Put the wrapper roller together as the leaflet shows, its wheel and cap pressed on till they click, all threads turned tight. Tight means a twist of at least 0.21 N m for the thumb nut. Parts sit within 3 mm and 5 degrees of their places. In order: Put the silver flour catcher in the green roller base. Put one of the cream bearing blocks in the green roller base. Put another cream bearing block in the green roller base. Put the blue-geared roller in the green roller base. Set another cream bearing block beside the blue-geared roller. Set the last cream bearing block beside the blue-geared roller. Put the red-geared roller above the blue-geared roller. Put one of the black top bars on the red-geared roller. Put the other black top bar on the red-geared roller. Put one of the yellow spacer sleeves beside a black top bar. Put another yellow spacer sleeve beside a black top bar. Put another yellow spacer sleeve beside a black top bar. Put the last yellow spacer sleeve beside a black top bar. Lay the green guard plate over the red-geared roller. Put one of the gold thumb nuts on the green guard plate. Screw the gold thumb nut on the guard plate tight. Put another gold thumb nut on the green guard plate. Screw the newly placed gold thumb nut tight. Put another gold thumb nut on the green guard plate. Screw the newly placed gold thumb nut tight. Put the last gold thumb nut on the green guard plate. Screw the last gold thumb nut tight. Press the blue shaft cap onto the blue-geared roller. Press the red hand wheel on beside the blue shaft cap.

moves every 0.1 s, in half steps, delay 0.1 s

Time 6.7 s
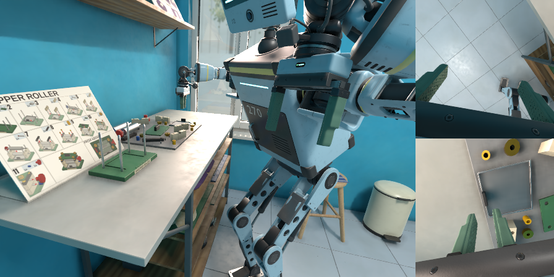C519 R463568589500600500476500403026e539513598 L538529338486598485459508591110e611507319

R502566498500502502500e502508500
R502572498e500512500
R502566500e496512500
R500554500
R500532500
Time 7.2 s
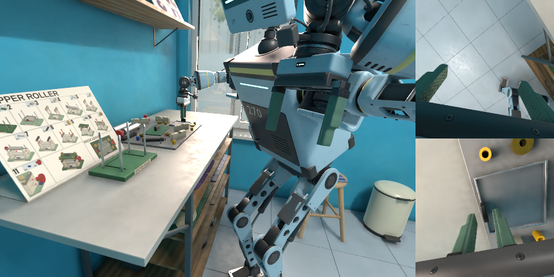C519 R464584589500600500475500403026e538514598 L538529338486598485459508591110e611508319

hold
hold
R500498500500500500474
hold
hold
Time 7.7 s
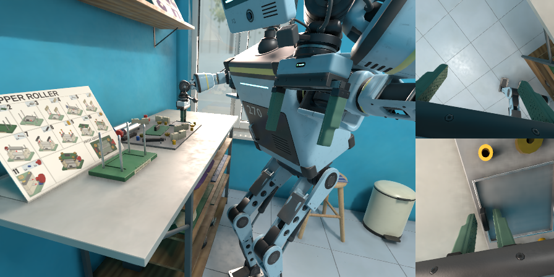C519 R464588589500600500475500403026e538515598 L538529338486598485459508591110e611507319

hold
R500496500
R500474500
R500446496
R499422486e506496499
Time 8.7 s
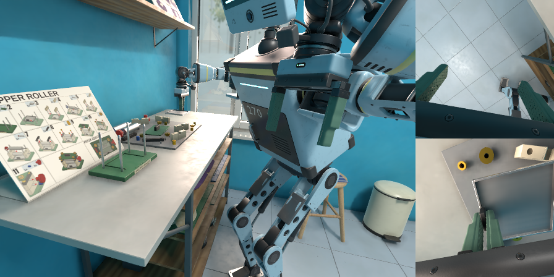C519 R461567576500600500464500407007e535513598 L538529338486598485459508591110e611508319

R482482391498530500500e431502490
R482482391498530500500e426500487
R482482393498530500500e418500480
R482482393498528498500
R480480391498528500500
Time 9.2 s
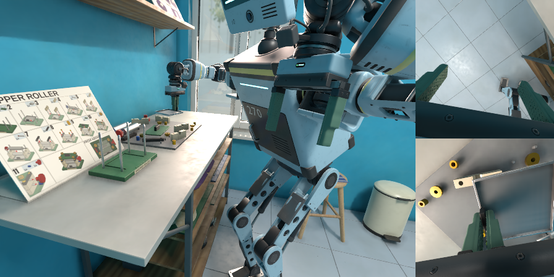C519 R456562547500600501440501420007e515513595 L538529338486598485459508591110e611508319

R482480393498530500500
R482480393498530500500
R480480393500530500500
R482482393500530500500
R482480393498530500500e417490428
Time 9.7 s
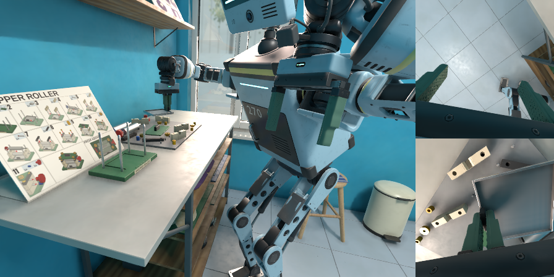C519 R450557518500600501420500440007e489513583 L538529338486598485459508591110e611508319

R482480393498530500500e422488421
R480480393498530500500e427484412
R482482393500528500500
R480480393498528500500
R482482393498530500500
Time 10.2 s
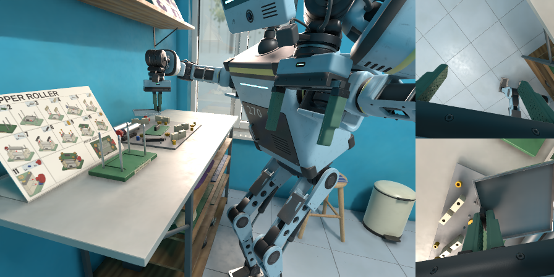C519 R444551489500600500407500464007e467510560 L538529338486598485459508591110e611508319

R482480393500530500500
R482480393500530502500
R480482393498530502500
R480484393498530500500
R482486393498530500500e490478396
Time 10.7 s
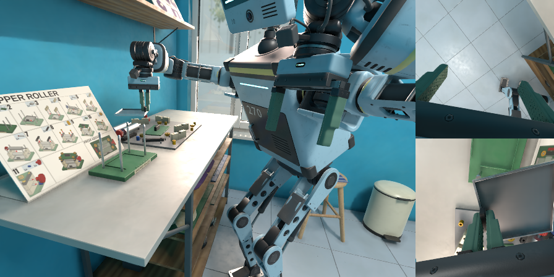C519 R438546460500600500400500492007e456507532 L538529338486598485459508591110e611508319

R482490393500528502500 Le500500500
R480494393500526502500
R483502401500524500500
R484496413498522502500
R489514443498516502500
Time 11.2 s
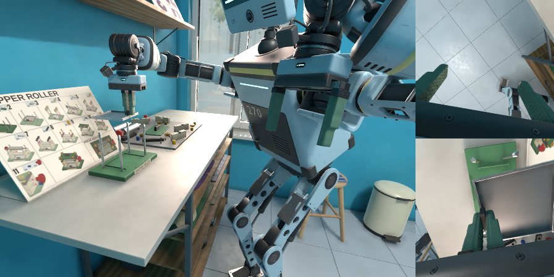C519 R433544431501600500402501518007e455504502 L538529338486598485459508591110e611508319

R493526473
R495522492500502500500
hold
hold
hold
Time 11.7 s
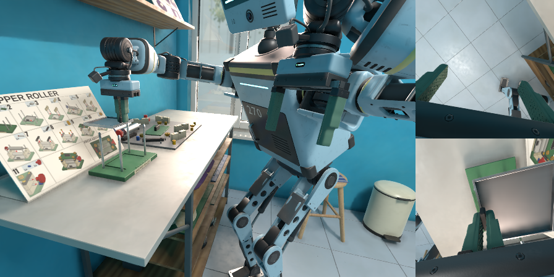C519 R431548422500600500403500526007e457505493 L538529338486598485459508591110e611508319

R496500520
R492504541500500502500
R489522551
R490546547
R493570529
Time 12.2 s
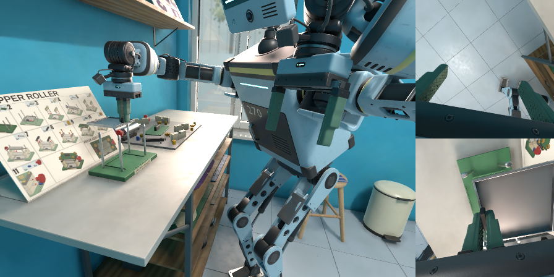C519 R429552431499600500403499526007e455506501 L538529339486598485459508591110e611508319

R497584508
R500590500
R500586500e500536502
R500572500
R500554500
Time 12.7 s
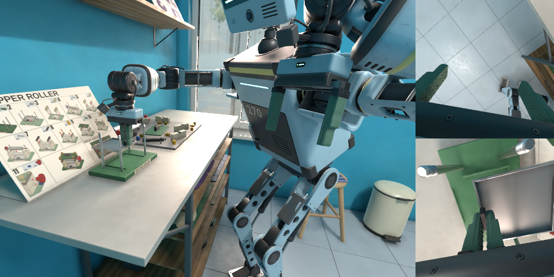C519 R429574433500600500403500526007e454517505 L538529338486598485459508591110e611508319

R500528500
hold
R500498500
R500500500
R504502498
R522506494500502500500
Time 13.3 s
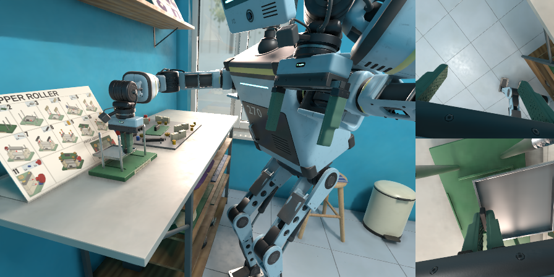C519 R429580433499600500403499526007e455521505 L538529338486598485459508591110e611508319

R543510490
R553512487
R551514487
R533516491
R514518497
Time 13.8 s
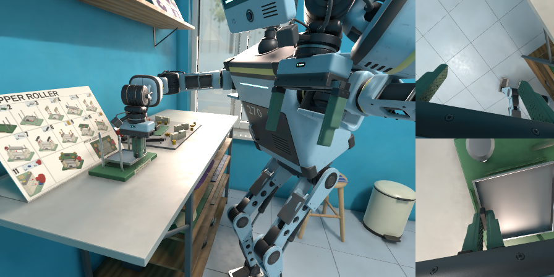C519 R440583430499600500404499526007e455522505 L538529338486598485459508591110e611508319

R502516500
R500512500
R500506500
R500502500
hold
hold
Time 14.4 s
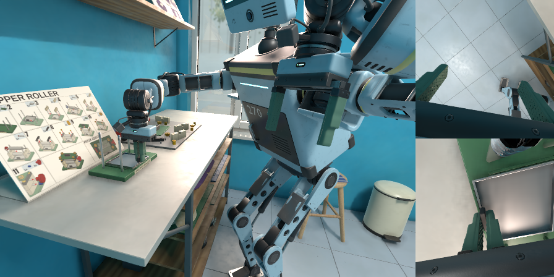C519 R441586430499600500404499526007e455524505 L538529338486598485459508591110e611508319

R500502500500500500512
hold
hold
hold
R500486500
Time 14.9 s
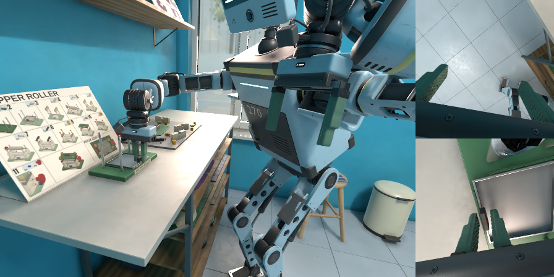C519 R441586430500600501404499526019e455524505 L538529338486598485459508591110e611508319

R500462500
R498434500
R500414500
R500402500
R500398500500500500500
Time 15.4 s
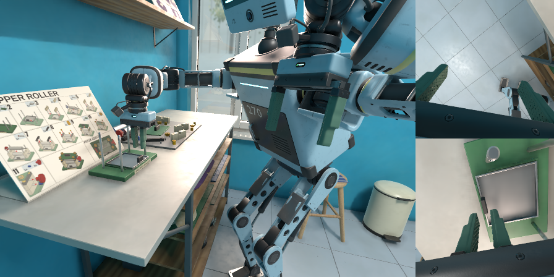C519 R441571430499600500404499527019e455518505 L538529338486598485459508591110e611508319

R502402504
R505412512
R509434527498492498529e498466526
R512462545495478494500e497482553 Le500500500
R518484563493468493540
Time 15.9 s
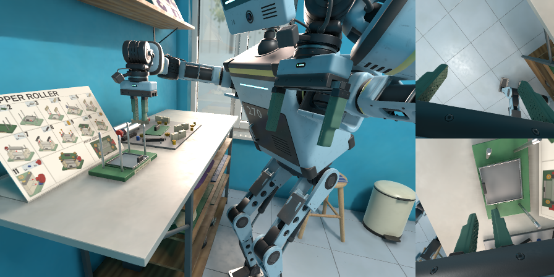C519 R442548434500600499402500522029e454506508 L538530338486598485459508591110e610508319

R521492572491466491539
R525506578493466491540
R526506582493466491538
R526512580491468491531
R521514572489470493500
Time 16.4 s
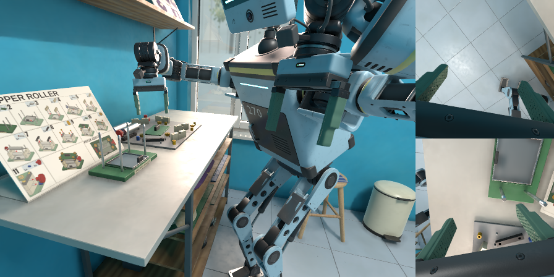C519 R449548455509599493401509490101e455509530 L538529338486598485459508591110e611508319

R520514564489470495500
R520516562489468495500
R520518564487468495500
R520520566485468495500
R521522568485468495500
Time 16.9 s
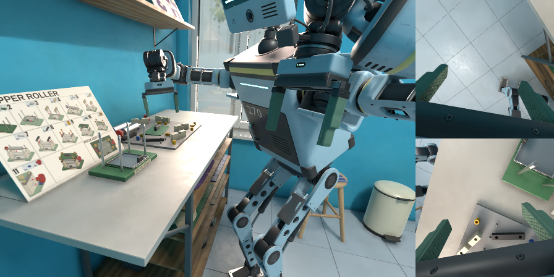C519 R455552473517597485409510460110e462515551 L538529338486598485459508591110e611508319

R521524570485468495500
R523524572487466495500
R523524572487466495500
R523522572485468495500
R523524572485468495500
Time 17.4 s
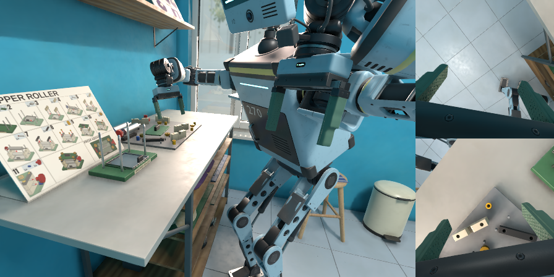C519 R462559492527594479426506433110e476518571 L538529338486598485459508591110e611508319

R521522568488468497500
R518520563490472497500
R512514545492480497500
R506508520
hold
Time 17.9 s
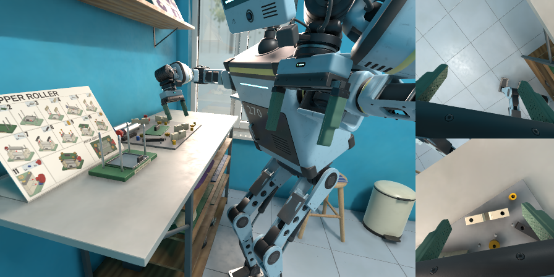C519 R467563508535591476444500417110e490516584 L538529338486598485459508591110e611508319

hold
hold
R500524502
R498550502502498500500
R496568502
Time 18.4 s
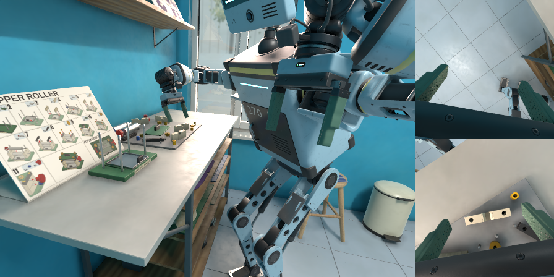C519 R467567508535591477445500417110e491516584 L538529338486598485459508591110e611508319

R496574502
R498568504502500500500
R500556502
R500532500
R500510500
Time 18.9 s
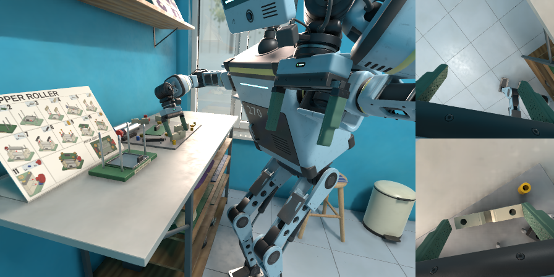C519 R466584508536591478446502416110e489520582 L538529338486598485459508591110e611508319

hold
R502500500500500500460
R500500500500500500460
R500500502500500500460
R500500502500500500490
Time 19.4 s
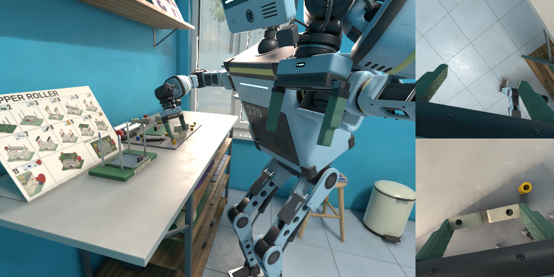C519 R466585508536591478446501416100e489521582 L538529338486598485459508591110e611508319

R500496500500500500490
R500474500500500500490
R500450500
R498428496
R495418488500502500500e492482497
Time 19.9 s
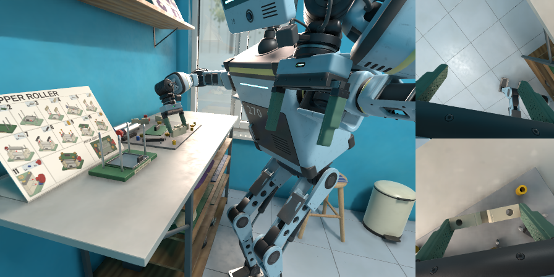C519 R466577508536591478445501416100e490519583 L538529338486598485459508591110e611508319

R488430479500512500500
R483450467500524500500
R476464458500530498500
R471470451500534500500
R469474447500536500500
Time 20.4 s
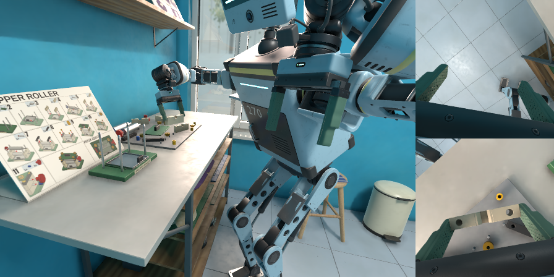C519 R462562500531591472431502428100e486517581 L538529338486598485459508591110e611508319

R469474447498538500500
R467474447498538500500
R467474447500536502500
R467474445500536500500
R467474445498536500500
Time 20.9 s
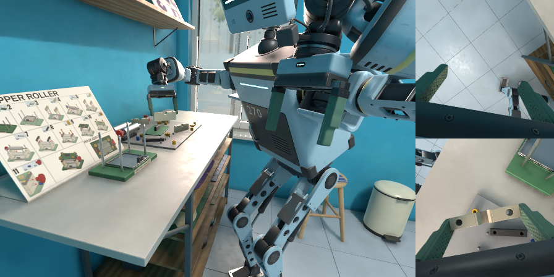C519 R452555486519591463410501456100e478517573 L538529338486598485459508591110e611508319

R467474447498536500500
R467474449500538502500
R467476449500538502500
R467476447500536500500e472488462
R467476449500536500500e472484456
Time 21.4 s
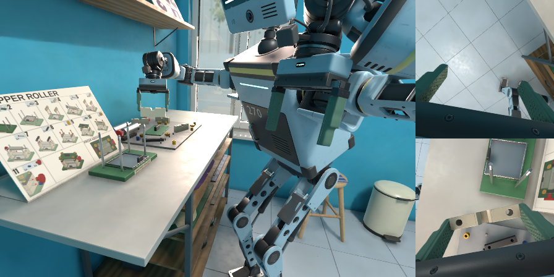C519 R443548471504591459401500490100e470517564 L538529338486598485459508591110e611508319

R467474449500536500500e474484456
R467474449498536500500
R469478453498534500500
R479498468500524502500
R488518483500512502500
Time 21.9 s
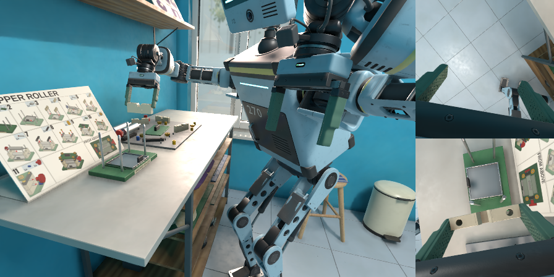C519 R434542458491591459403500522100e462513551 L538529338486598485459508591110e611507319

R495518494500506500500
hold
hold
hold
R499500490
R496500480498498500500
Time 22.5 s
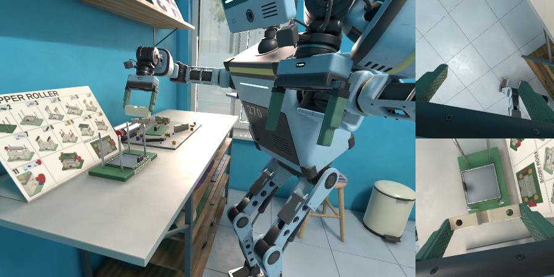C519 R433545457489591460404500526100e461513549 L538529338486598485459508591110e611507319

R494500476
R494500480
R497508488
R500516496
R500522500
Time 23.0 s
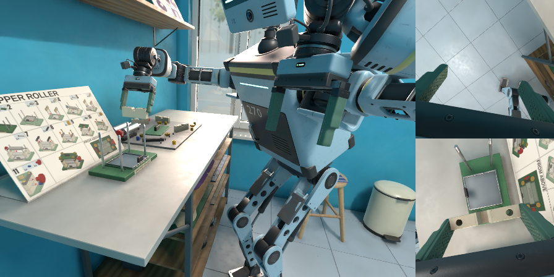C519 R432546452489591459403500525100e460514545 L538529338486598485459508591110e611507319

R500520500
R500518500
R500518500
R500520500
R500522500
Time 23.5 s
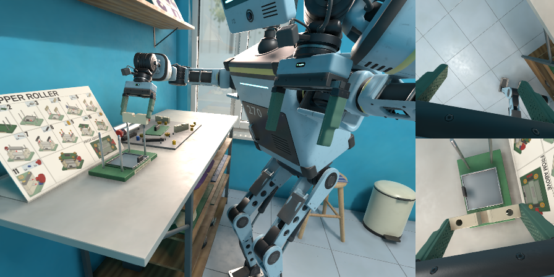C519 R432551452489591459403500525100e460516546 L538529338486598485459508591110e611507319

R500522500
R500518500
R500510500
hold
hold
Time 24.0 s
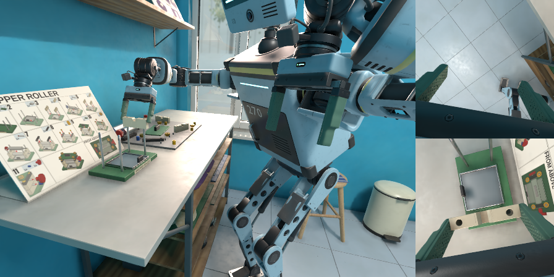C519 R432555452489590458403500526100e460518546 L538529338486598485459508591110e611507319

R500506500
R500502502
hold
R498502502
hold
R496504502
hold
R500502500
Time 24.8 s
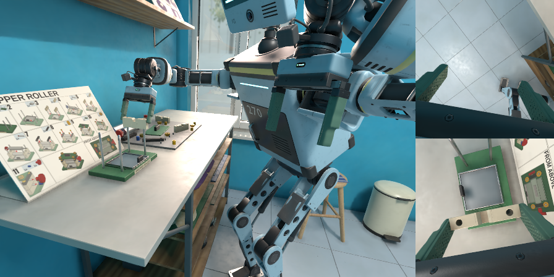C519 R431556452489590459403500526100e460518546 L538529338486598485459508591110e611507319

R502502500
R502502500
hold
hold
R500520502
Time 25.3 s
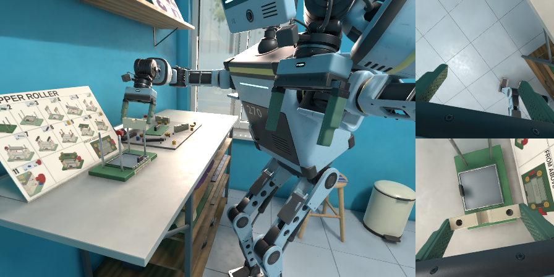C519 R432556452489591459403500526100e460519546 L538529338486598485459508591110e611507319

R500544500
R500562500e502518504
R500568500
R500572500
R500572500
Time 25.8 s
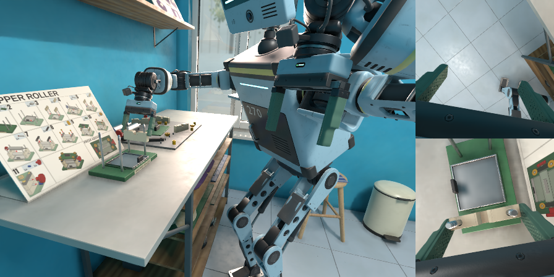C519 R432570452489591459403500526100e461523547 L538529338486598485459508591110e611508319

R500564500
R500550500
R500528500
hold
hold
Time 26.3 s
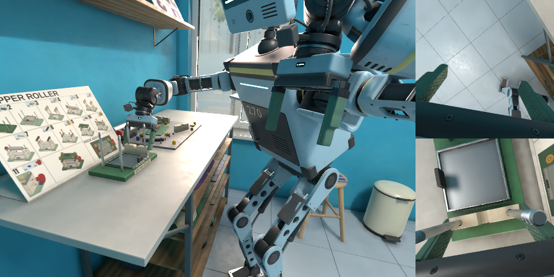C519 R432583452489591459403500525100e462529547 L538529338486598485459508591110e611508319

R500502500500500500511
hold
hold
hold
R503488506
R504466516
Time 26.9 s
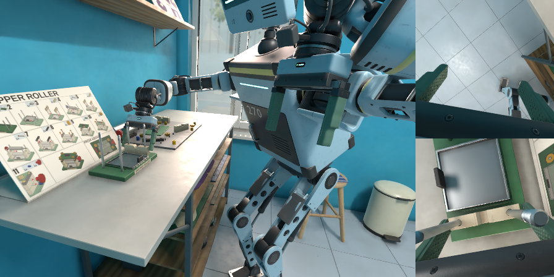C519 R432583452489591459403500525110e462529547 L538529338486598485459508591110e611508319

R504438518
R503412512e499458512
R501396506
R502392502
R505406512500496500500
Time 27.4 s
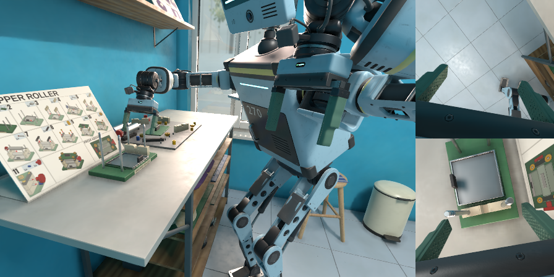C519 R432565455489590459403500526110e462521550 L538529338486598485459508591110e611508319

R511430531500488500500
R520462558500478500500
R528494582500470500500
R535514595500464500500
R536518599500462500500
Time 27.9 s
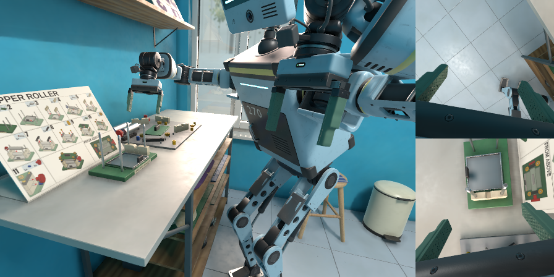C519 R437550467495590458401500511110e467516560 L538529338486598485459508591110e611508319

R536518599502462500500
R536520599502462500500
R534520599500462500500
R534520601500462500500
R536518601500462500500
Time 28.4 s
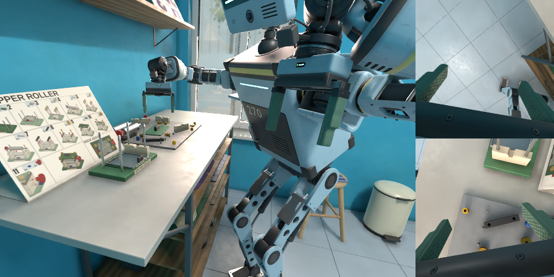C519 R447555494510590459403499475110e484516579 L538529338486598485459508591110e611508319

R536518601502462500500
R534518601502462500500
R534520601500462500500
R534520603500462500500
R534518603502462500500e552492523
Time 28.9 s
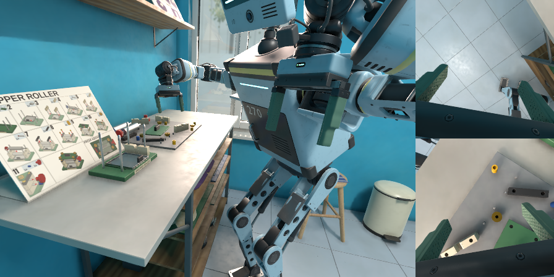C519 R457559521524590465418499443110e502512590 L538529338486598485459508591110e611508319

R531518593502464500500
R526516580500470500500
R519510556502478500500
R508504525
hold
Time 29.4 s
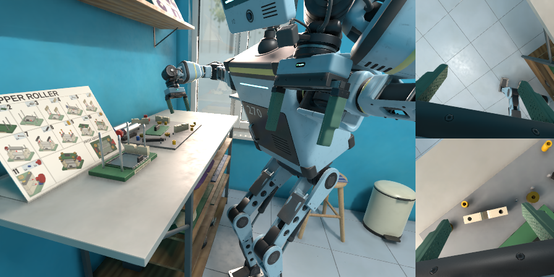C519 R466563544534590473438500421110e515510595 L538529338486598485459508591110e611508319

hold
hold
R502524498
R502550498
R502568498500502500500
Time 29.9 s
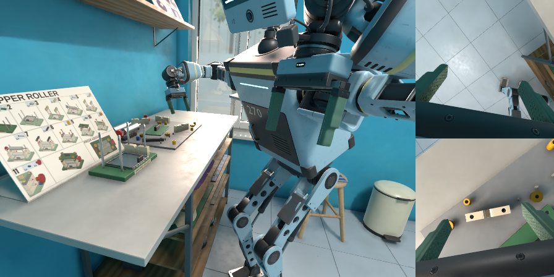C519 R466566545534591474439500421110e514509595 L538529338486598485459508591110e611508319

R502574498
R502568498
R500556498
R500532500
hold
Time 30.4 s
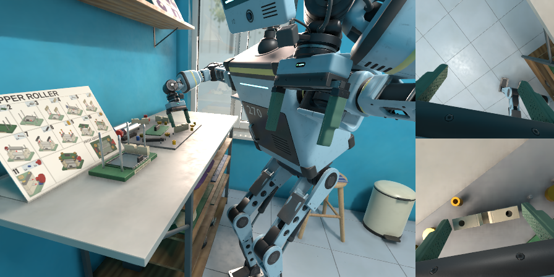C519 R466583544534590474438500421110e511510594 L538529338486598485459508591110e611508319

hold
R500498500502500500460
R498500500502500500460
R500500500500500500460
R500500500500500500490
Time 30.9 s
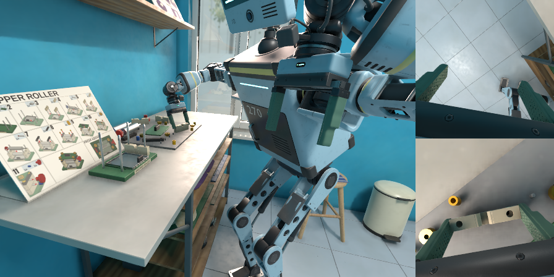C519 R466585544534591475438501421100e511510594 L538529338486598485459508591110e611508319

R500496500500500500490
R500474500500500500490
R500448498
R497422488e508504503
R492412475500504500500
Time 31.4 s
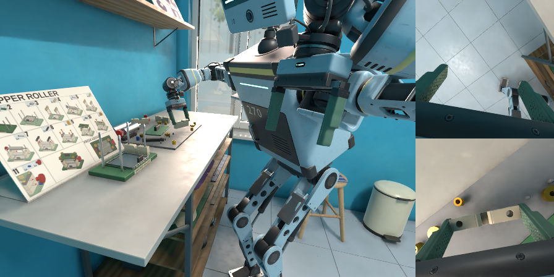C519 R466577544534591475438501421100e512510594 L538529338486598485459508591110e611508319

R483428445500514500500
R474450416500524500500
R468464401500528500500
R468474397498528500500
R468476397498528500500
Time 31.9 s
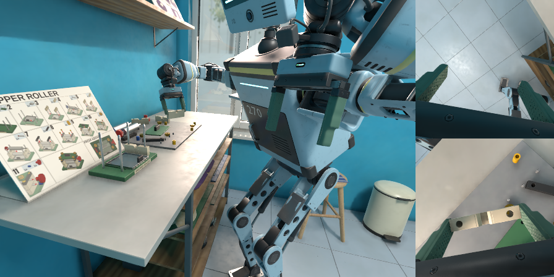C519 R460561524528591470425501434100e504512591 L538529338486598485459508591110e611507319

R466476397500528500500
R466476399500528500500
R466476399500528502500
R466476399500528502500
R466476397500528500500
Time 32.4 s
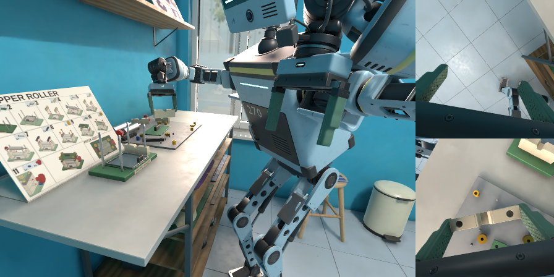C519 R450555497518592464410501455100e485516580 L538529338486598485459508591110e611507319

R468478399500528500500e437498434
R468476399500528502500
R466476399500528502500
R466478399500528500500
R466478399500530500500
